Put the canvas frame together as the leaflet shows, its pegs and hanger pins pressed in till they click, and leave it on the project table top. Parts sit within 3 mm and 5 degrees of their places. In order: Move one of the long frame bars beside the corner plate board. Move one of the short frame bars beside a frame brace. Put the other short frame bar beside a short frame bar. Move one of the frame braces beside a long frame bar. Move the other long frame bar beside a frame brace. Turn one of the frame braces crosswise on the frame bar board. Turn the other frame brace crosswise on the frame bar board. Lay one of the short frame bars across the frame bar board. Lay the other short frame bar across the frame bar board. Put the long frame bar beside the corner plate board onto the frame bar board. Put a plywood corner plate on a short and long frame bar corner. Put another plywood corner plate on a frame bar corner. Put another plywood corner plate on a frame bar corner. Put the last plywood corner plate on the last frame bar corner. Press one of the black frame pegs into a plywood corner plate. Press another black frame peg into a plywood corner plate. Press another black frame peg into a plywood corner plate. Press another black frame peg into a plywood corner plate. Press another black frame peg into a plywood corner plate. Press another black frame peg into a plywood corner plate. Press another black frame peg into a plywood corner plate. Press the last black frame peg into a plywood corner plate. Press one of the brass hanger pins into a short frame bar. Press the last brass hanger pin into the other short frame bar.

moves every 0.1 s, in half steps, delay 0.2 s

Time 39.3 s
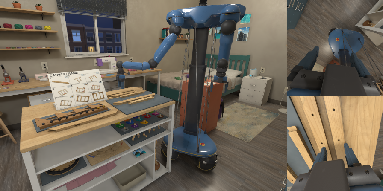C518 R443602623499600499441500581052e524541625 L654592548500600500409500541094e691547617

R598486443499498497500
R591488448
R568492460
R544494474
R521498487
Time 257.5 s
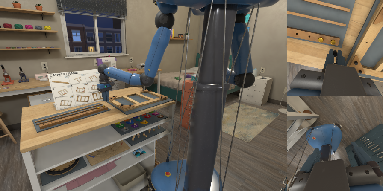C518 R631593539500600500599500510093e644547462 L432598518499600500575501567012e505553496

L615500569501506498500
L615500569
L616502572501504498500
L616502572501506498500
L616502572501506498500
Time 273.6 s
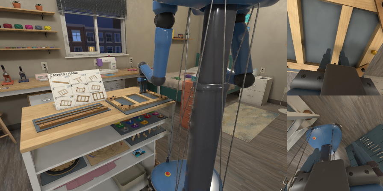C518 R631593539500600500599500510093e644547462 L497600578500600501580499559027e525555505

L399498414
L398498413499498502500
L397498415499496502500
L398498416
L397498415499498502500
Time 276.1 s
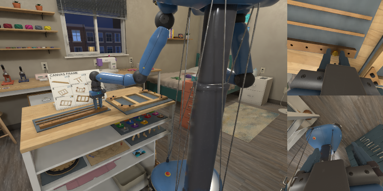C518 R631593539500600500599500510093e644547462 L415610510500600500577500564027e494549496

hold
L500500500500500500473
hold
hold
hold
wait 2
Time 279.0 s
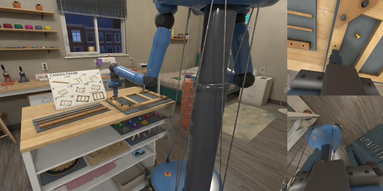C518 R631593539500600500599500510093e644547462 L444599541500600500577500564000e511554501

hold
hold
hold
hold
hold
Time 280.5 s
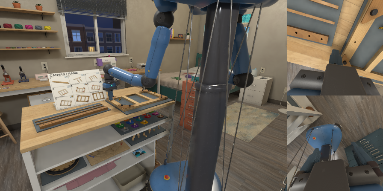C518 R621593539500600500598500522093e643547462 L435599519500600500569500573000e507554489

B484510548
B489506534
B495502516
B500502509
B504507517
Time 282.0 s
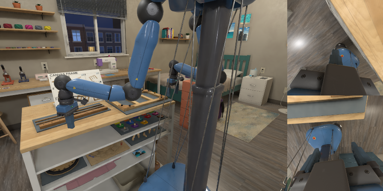C518 R553593532500600500571500570093e614547480 L406599416500600500520500598000e485554430

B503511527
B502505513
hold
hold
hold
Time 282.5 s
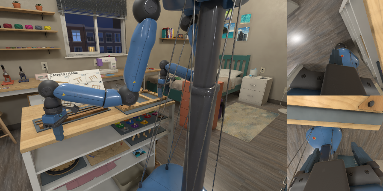C518 R538592528500600500563500578093e603547483 L405599396500600501508499600000e482554416

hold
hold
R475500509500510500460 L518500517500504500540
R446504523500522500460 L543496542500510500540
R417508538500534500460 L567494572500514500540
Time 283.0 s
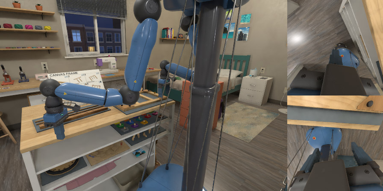C518 R538593528500600500564500577093e604547483 L406599397500600500509500600000e482554416

R392512550500542500500 L584492591500518500540
R380510554500546500460 L592492597500520500540
R377508552500550500467 L595494597501520498540
R376508550499550502500 L597494593501522498540
R378510551501548503500 L602494589503524499530
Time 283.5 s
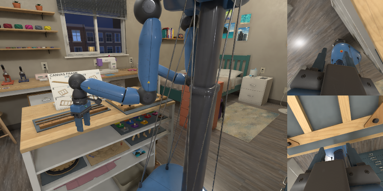C518 R511595541501600500587499549056e581556500 L427597419500600500524501597057e502557422

R378510553502548501500 L610492582503528499500
R378510553500550500500 L615490573501530498500
R379510552499548502500 L615488564501530498500
R380510550501546503500 L609490554503530499500
R386510548502546501500 L587492537503526499500
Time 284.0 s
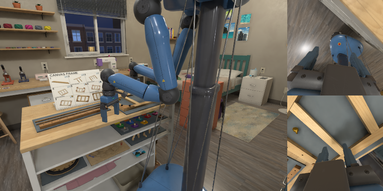C518 R477598555501600499600499503045e549553517 L457594441500600499548501588094e527553413

R390508546502544501500 L561494525501518498500
R410508539501536503500 L533498514501510498500
R436506528501526503500 L512500507
R468504516501514503500
R492502507
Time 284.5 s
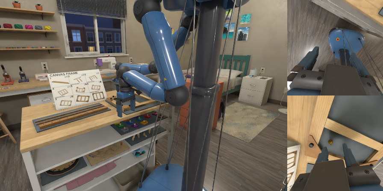C518 R451600567501600499594499467045e521538531 L475593448500600500563500578094e532547395

hold
hold
hold
hold
R495516488500500500472
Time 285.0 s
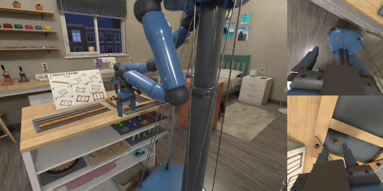C518 R447601569500600500592500461045e517534533 L475593448500600500563500578094e532547395

R492534477
R491544472 L500500500
R490546474
R494538483
R498528492
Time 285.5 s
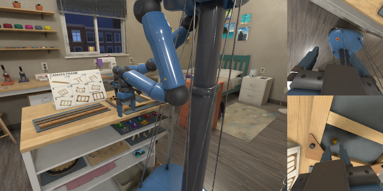C518 R445609564500600500592500462019e516534532 L475593448500600500563500578094e532547395

R498524499
R500520500
R502512501
hold
hold
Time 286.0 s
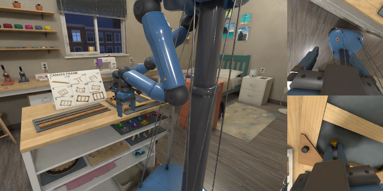C518 R444616563500600500592500461017e513531532 L475593449500600500563500578094e532547395

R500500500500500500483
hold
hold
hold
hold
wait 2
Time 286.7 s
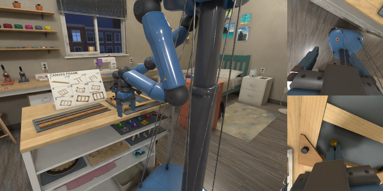C518 R444616563500600500592500461005e513531532 L475593448500600500563500578094e532547395

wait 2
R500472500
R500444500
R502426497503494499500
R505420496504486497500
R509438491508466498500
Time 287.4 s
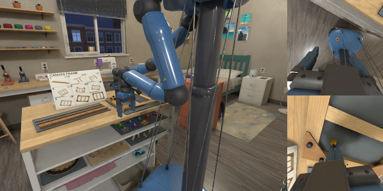C518 R444608563500600500592500462006e515533531 L475593449500600500563500578094e532547395

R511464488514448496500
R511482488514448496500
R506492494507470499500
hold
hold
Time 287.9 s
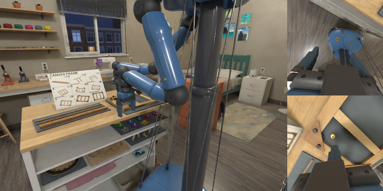C518 R446596560500600510600500497000e520539526 L475593448500600500563500578094e532547395

R497508510514504499536
R493514517531506499500
R493516517533506498500
R492512514529506498500
R495506509518504501500
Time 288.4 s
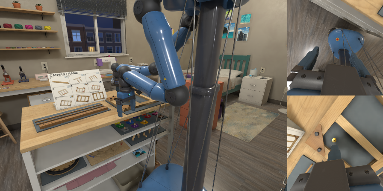C518 R446598562501598521600500496000e521540523 L475593449500600500563500578094e532547395

R498502503506500501500
hold
hold
hold
hold
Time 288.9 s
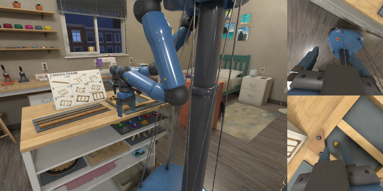C518 R444600564502594534600500494036e520540521 L475593449500600500563500578094e532547395

R503522504500502500481
R504542509
R502544508
R501538503
R500530500
R501522498
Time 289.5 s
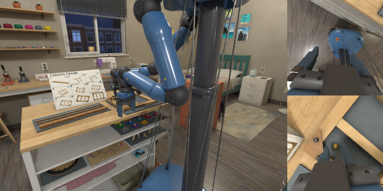C518 R445606566502594534600500493036e519539522 L475593448500600500563500578094e532547395

R501512498
R500504500
hold
R500500500498500499483
hold
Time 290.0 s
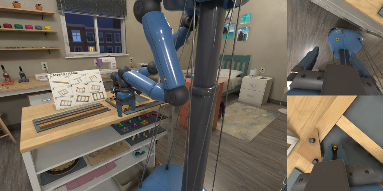C518 R445612566502594534600500493017e518538522 L475593448500600500563500578094e532547395

hold
hold
hold
hold
hold
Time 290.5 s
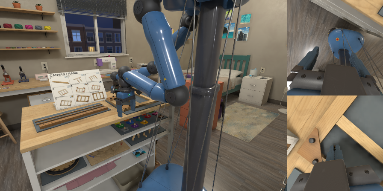C518 R445612566503594534600500493004e518538523 L475593448500600500563500578094e532547395

hold
R500476500 L498474503502502501500
R500454500 L494450510504508505460
R501442498 L484446532513522514460
R505438496496502500500 L471456555521536523460
R510442483481506501500 L465470570529544526500
R512452470465512501500 L465480574535546524460
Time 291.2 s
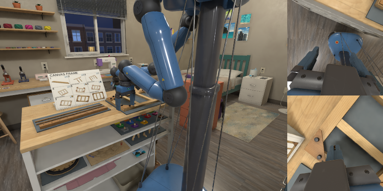C518 R445604566502594533600500493004e519539522 L473585452496600505569499573094e530548395

R517466461454516504500 L467484575537546523463
R518474455448518507500 L469486576539546520500
R519476453447520509500 L471484576541546516500
R516474454446520511500 L471484576542548512500
R516474454445520513500 L474484575542548507500
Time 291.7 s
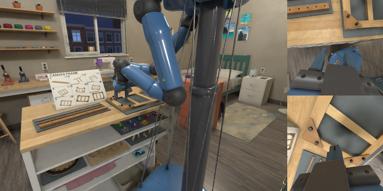C518 R449591556499600496598500480004e522540526 L463578474486588545595499532045e531549398

R516474454446518515500 L475482573544546504500
R514472455447518516500 L476480571543546501500
R513470457448520519500 L477480570543546497500
R515468458449520522500 L480480569543548492500
R515468458449518522500 L482478565543548489500
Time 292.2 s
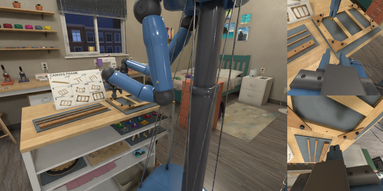C518 R453583543480585451593500463004e531544530 L457573495511562578599499487030e522554412

R514466459450518525500 L481478563540546486500
R513466461451520525500 L482478561538544482500
R513466464452520528500 L483480550530538483500
R514464467456518530500 L489486535521528487500
R511470472463516525500 L496492519511516492500
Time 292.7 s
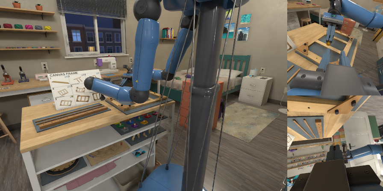C518 R457574532453547425584500446004e545551526 L451568513553526581584500445030e494556427

R510476478472512521500
R507486488484506512500 L501500498
hold
hold
R498502499
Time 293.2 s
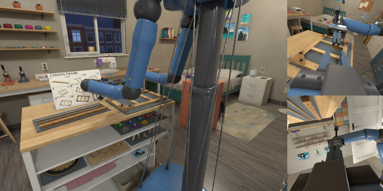C518 R459568526439517423578500438004e555554519 L451566516562517577578500437030e484554433

L501500503
L510502510
L521502521
L525502525
L523504524
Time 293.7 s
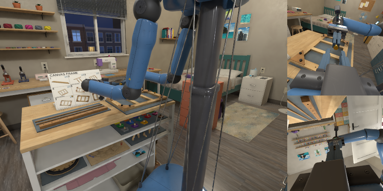C518 R459568526439517423578499438004e555554519 L452567518562517577578500437030e484554433

L518504521
L512504516
L509502512
L509502509
L506502506
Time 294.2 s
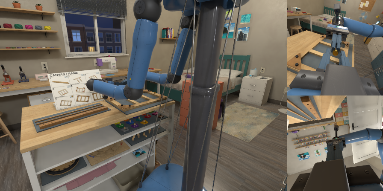C518 R459568526439517423578499438004e555554519 L457568524562517577578500437030e486554433

L503500502
hold
L500500500500500500470
hold
hold
hold
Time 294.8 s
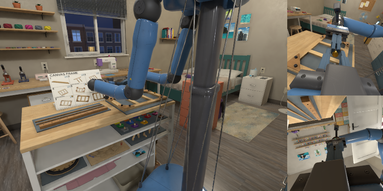C518 R459568526439517423578499438004e555554519 L458568525562517577578500437030e487554434

hold
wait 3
R501500498500500500513
hold
hold
L500498500
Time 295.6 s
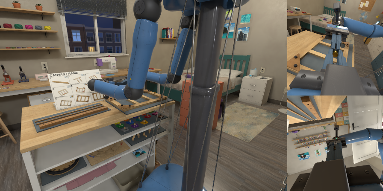C518 R459568526438517423578500437004e555554519 L458568525562517576578500437016e487554434

hold
hold
R505498507 L495498493
R515494518 L486496481
R521492528 L482492474
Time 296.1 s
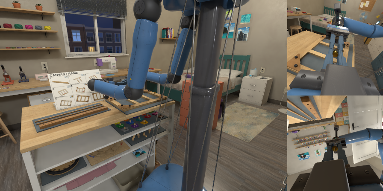C518 R459568526439517423578499438017e556554519 L458568525562518577578500437016e487554434

R527492534 L480492475
R527492534 L486494481
R521494528
R513496518 L501500498
R507498508
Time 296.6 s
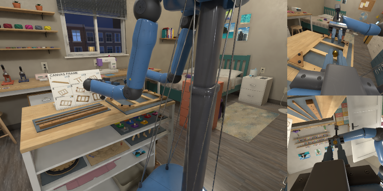C518 R466566534438517423578500437017e556554521 L453566519562517577578500437016e485554433

L500500500
hold
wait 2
R492508507512494491540
R482516515528488479540
R473524528544482470540
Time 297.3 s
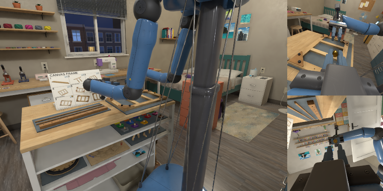C518 R467566536439517423578500438017e556554522 L453566519562517577578500437016e485554433

R468532537555478462540
R465534542563476462540
R466532545566476464540 L499502502497498501500
R466530548569476467536 L497514510486494508500
R467528550570474473500 L493528521473490519500
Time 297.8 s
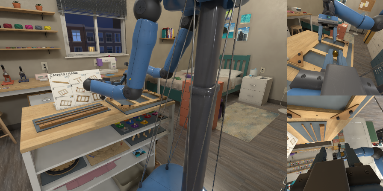C518 R460574544464564432588499452057e541547532 L453566519562518577578500437016e485554433

R471526555570470477500 L488544534458484529500
R476526560567462483500 L483558543445478536500
R485530563555450492500 L480562544437476538500
R502534563540438497500 L478560543434476536500
R530536553522428501500 L478558540433476534500
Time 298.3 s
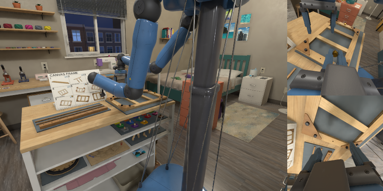C518 R451581559497598481598499479090e522538532 L451576526545552572585499447016e486554435

R559534533508426502500 L479558537432476531500
R590526500501438503500 L480556535430478527500
R611516466499454502500 L482548531433478522500
R619508447500470500500 L487534523447482516500
R618504437500478500500 L493520512464488512500
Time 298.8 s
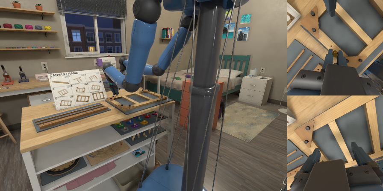C518 R462590568501600501592499540093e531544529 L445593538511595529595499468016e482548454

R617504435498480499500 L495510504483494506500
R617504435498482499500 L498502499
R616504436498482499500 L501498498500500500500
R618504437499482497500
R618504437500482500500 L500500500
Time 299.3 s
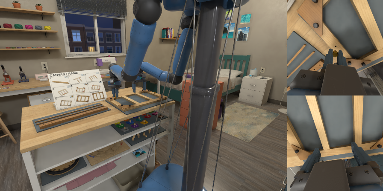C518 R491591554500600501580500559093e560556512 L443599541500600500597500478016e479539470

R616504436500482500500
R612504439498484499500
R605502444498484499500
R582502456498488499500
R552502472501492498500
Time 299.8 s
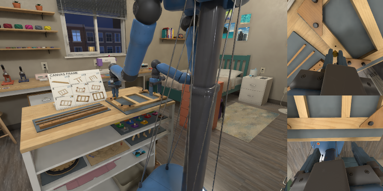C518 R526592535499600501568500574093e591553493 L443599541500600500597500477016e479539470

R524500486501496498500
R506500497
hold
hold
L502520501
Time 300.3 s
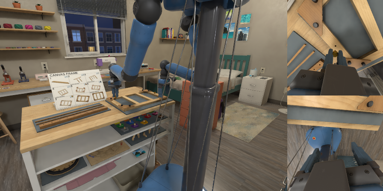C518 R539592528500600501562500578093e604547483 L443599541500600500597500477016e479539470

L502538501
L502540501
L500532500
L500522500
L500516500
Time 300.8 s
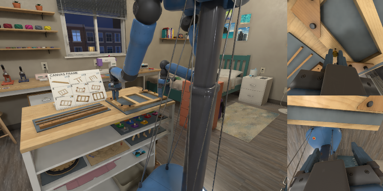C518 R539592528500600501563499578093e604547484 L443605541500600500597500478016e479539470

L501516498
L501522498
hold
hold
L501522498
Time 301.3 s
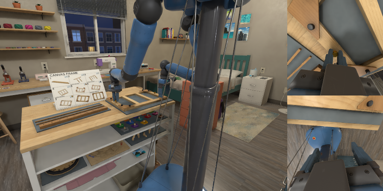C518 R539592528500600501563499578093e604547484 L443608542499600501597501478016e479538471

hold
hold
L501496494
L501470494
L497450501
